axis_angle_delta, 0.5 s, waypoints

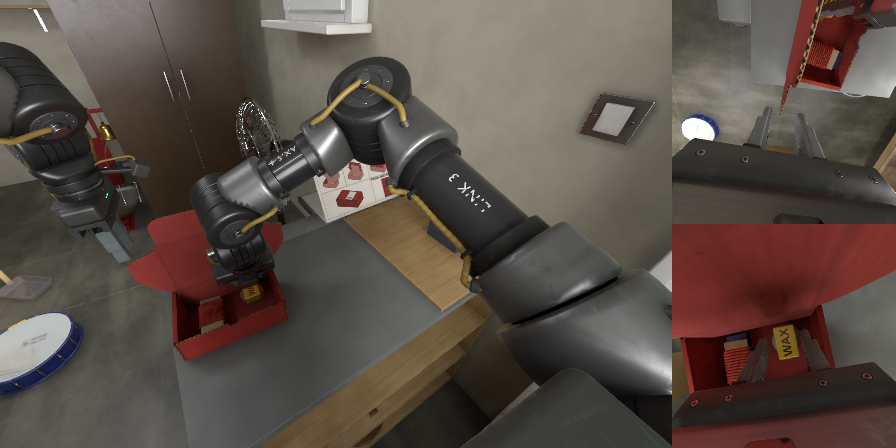R 586 -41 943, 47 0 -88, 0 -100 0, 44. L 629 150 1074, 0 -3 -100, -100 1 0, 32. Base. Camera 127 -38 1418, 71 -35 -62, -44 -90 0

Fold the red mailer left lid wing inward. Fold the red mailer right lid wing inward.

right position: -0.1 -2.2 6.8; rotation: -0.38 0.29 0.88 20.3; gripper: 3.8
left position: 0.0 0.0 0.0
base: 0.0 0.0 0.0
